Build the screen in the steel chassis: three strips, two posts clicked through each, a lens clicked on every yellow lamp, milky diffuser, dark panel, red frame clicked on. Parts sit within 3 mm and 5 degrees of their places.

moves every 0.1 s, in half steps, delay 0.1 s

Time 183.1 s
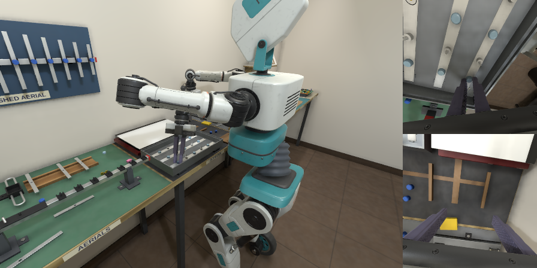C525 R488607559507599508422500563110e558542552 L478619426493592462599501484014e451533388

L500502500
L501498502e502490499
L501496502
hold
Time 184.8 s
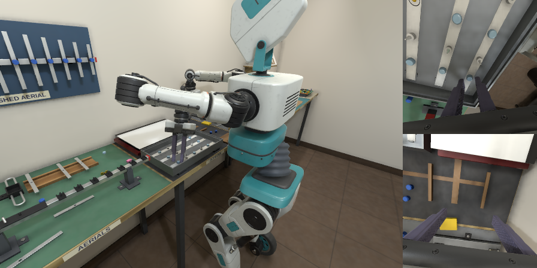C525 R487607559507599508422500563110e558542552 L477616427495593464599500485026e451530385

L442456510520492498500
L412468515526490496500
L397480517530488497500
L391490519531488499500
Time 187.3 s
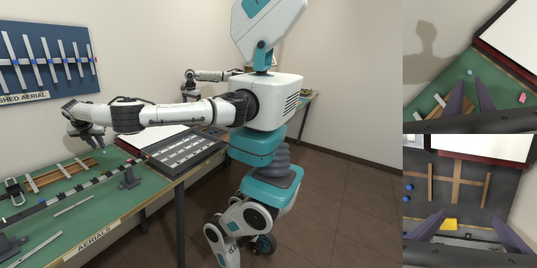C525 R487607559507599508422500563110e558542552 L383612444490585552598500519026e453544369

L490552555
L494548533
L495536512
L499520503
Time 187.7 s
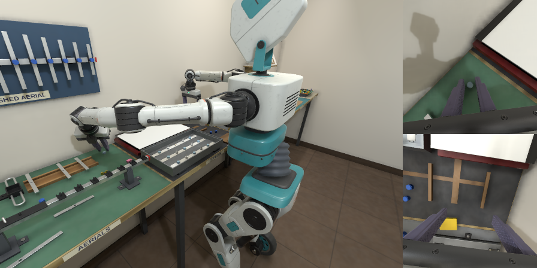C525 R487607559507599508422500563110e558542552 L381622454490585552598500518026e451549381

hold
hold
L499502498497500499474
hold
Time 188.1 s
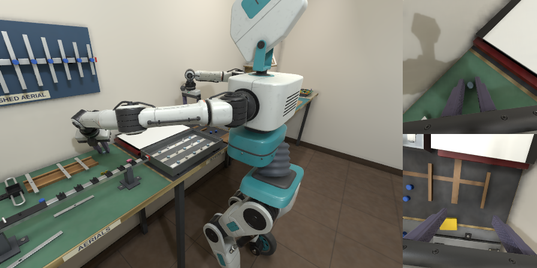C525 R487607559507599508422500563110e558542552 L381624455490585552598500519026e451551381

L500502500500500500500
hold
hold
hold
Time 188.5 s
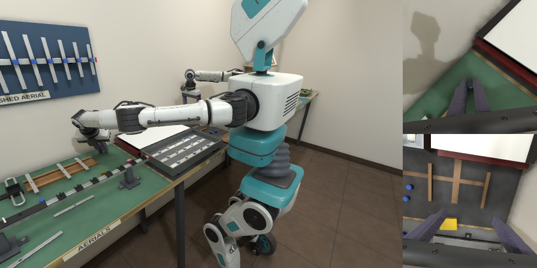C525 R487607559507599508422500563110e558542552 L381624455490585552598500519014e451551382

L502498499
L510478493
L521456485
L546442486
L571444493
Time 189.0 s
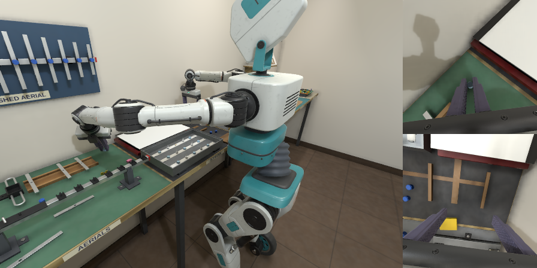C525 R487607559507599508422500563110e558542552 L384618453490585552598500519014e451548377

L588452500e526466429
L594460506
L597468510
L598472512
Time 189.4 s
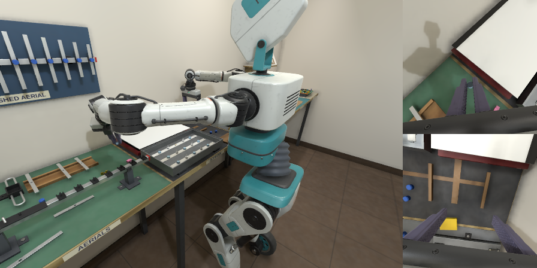C525 R487607559507599508422500563110e558542552 L404608453489585552598501519014e457541361

L598474514
L599476515
L599478515
L598478514
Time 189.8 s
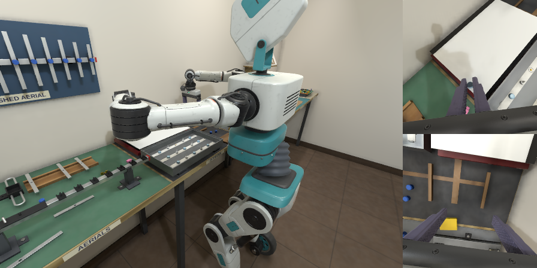C525 R487607559507599508422500563110e558542552 L425603455490585552598500519014e462540352

L598478514
L600478517
L600486519
L597496522e492486515
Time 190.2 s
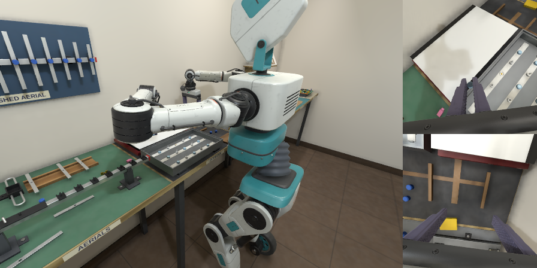C525 R487607559507599508422500563110e558542552 L447598459490585552598500519014e464540349

L590516529e483484526
L583536537
R500500500 L561558542
L538572543
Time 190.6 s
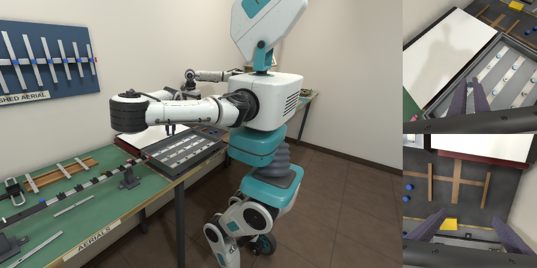C525 R487607559507599508422500563110e558542552 L466603465490585552598500519014e460537355

L519568534
L505552524
L500528513
L499510504
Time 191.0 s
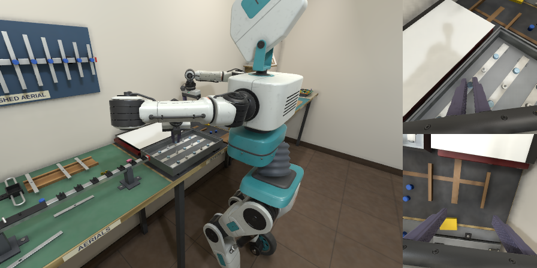C525 R487607559507599508422500563110e558542552 L470616472490585552598500519014e454540367

hold
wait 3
L497502499
L497504497
L497506499
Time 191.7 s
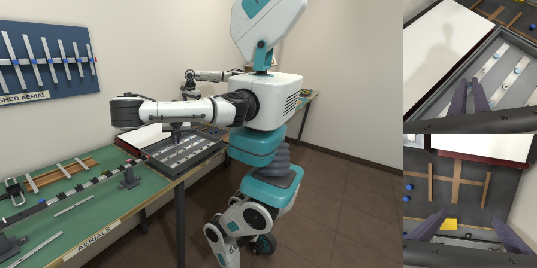C525 R487607559507599508422500563110e558542552 L470617472490585552598500519014e454541368

L500508500
L500512500
L500514500e499502503
L500516500e498498507
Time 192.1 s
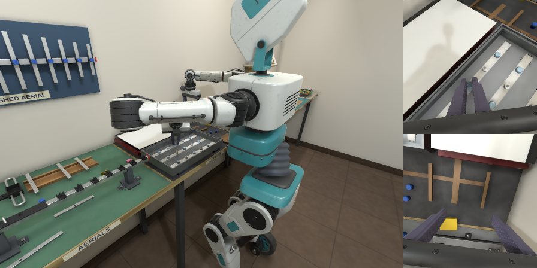C525 R487607559507599508422500563110e558543552 L469619472490585552598500519014e454542368

L502522499
L500522500
hold
L499514498
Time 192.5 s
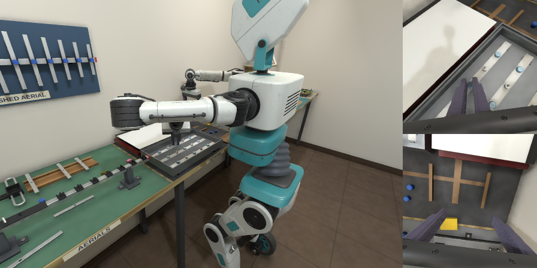C525 R488607559507599508422500563110e558542552 L469619472489584553598501519014e454541368

L500508500
L500502500
L500496500
hold
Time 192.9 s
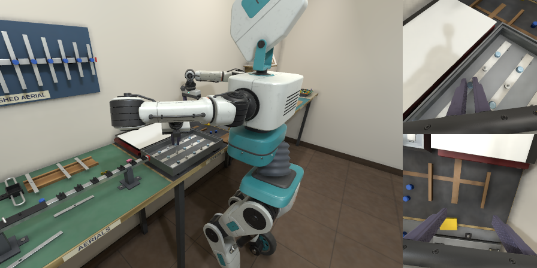C525 R487607559507599508422500563110e558542552 L469619472490585552598500519014e454541368

hold
R490482486 L500498500500500500516
R478468471
R459474448
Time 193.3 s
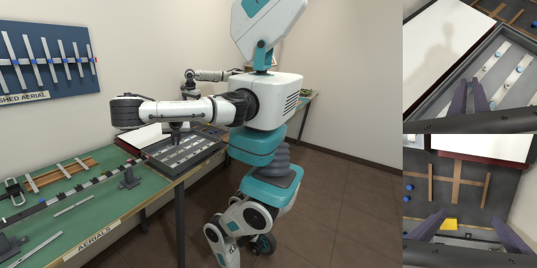C525 R487606558507599508423500563110e557541551 L469619472490585552598500519014e454541368

R443490430
R435504420
R438514423 L500502500
R458526444
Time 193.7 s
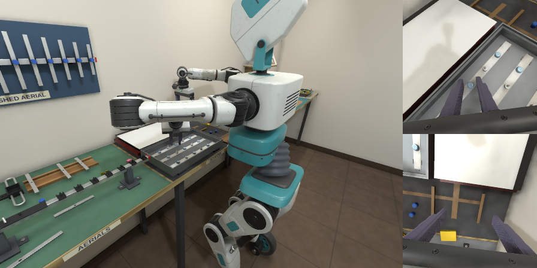C525 R475602544507599508422500563110e546540541 L469619472490585552598500519030e454541368

R475534468 L500498500
R488524489 L500494500
L499490498
R500500500 L495474489496506499500
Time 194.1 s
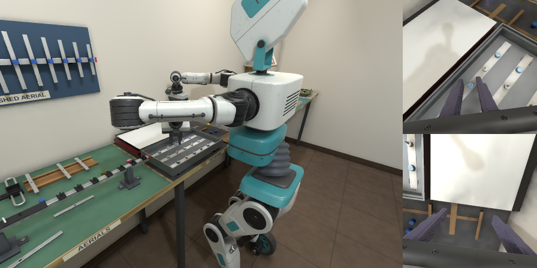C525 R469608536507599508423500563110e539543533 L469618472490585552598500519030e454541368

L487458479491512499540
L467458475485518498540
L447466477481526500540
L435474480479528500540
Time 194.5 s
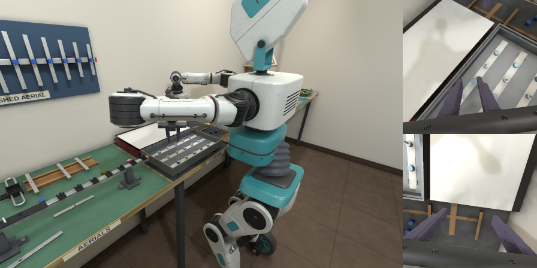C525 R469608536507599508422500563110e539543533 L466611468495588547599500510045e456537364

L431482481477528501540
L428486485477530501525
L425490488478530503500
L424494486478528505500e488482550
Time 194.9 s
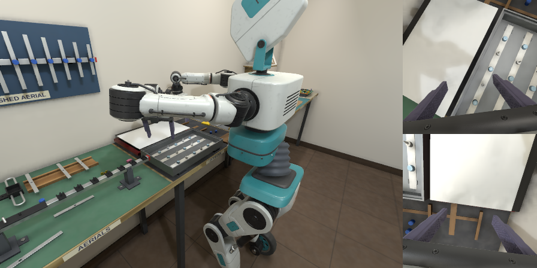C525 R469608536507599508422500563110e539543533 L450606464504595532599500489110e455533368

L422494486479528507500
L421494489479528507500
L421498489480528508500
L421500487478528511500
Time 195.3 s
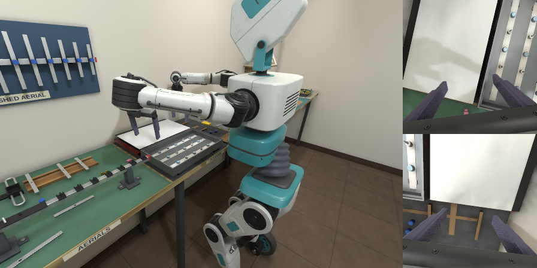C525 R469608536507599508422500563110e539543533 L431605461506599513594499465110e452530383

L419498487479528513500
L419500489481528512500
L421506489483528512500
L434518489486522510500
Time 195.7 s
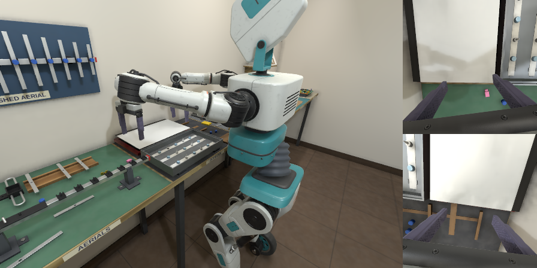C525 R469608536507599508422500563110e539543533 L416604459500600499585499448110e451530393

L453526491490514509500
L475518495494508506500
hold
L498500501501500502500
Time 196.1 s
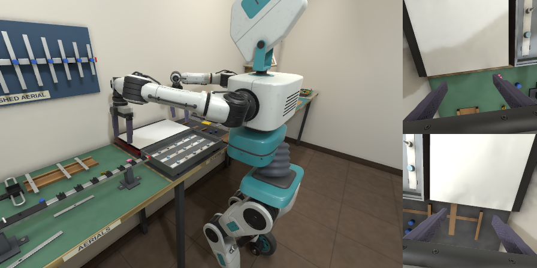C525 R469608536507599508422500563110e539543533 L406608457494599491578499438110e451532401

hold
R500502500 L501502502
R497514497 L504514507
R494526495 L505526511
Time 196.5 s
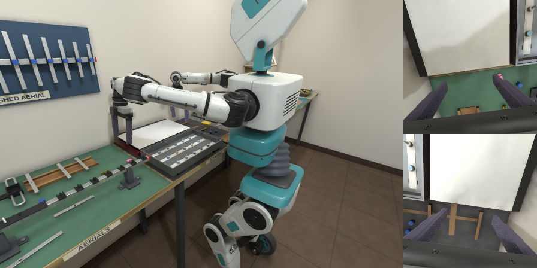C525 R469609536507599508422500563110e539543533 L406609458494599492578500438110e451533401

R497528497 L502528508
R499522498 L501522502
R497512497 L503512503
R494504494 L506504506
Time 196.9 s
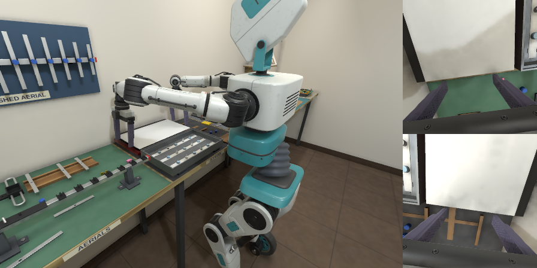C525 R468614535507599508422500563110e538546532 L406614459494599492578500438110e451535402

R491500490 L510500512
R490498486 L510496514
R491486484 L512486513
R497472476 L519472509504500499500
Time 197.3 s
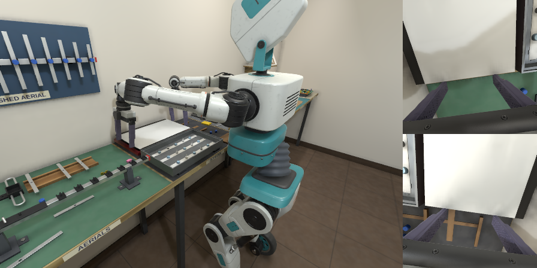C525 R467614534508599509422500563110e537546530 L407614460493599491578500437110e451535403

R521468458 L543468491e502468460
R546474438 L569474472e502470432
R564484424 L588484458e505480415
R573490417 L597492449
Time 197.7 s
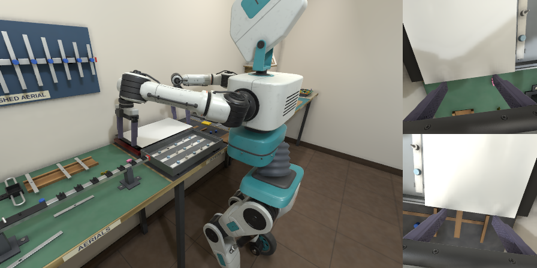C525 R475609528508599511422499563110e544543540 L415609453491599490578501437110e451529389

R576494414 L600496446
R576496414 L601496448
R577496411 L601498448
R575496412 L599498446
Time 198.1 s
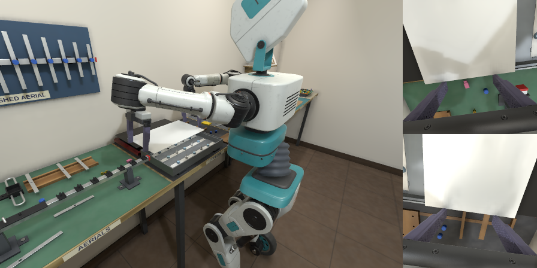C525 R494609513508599512422499563110e552544547 L434608438490599490578501437110e455530370

R570500415e514500512 L593502450e527508431
R560506425 L586508459e525512440
R539512442 L566514475
R517516459 L543518491
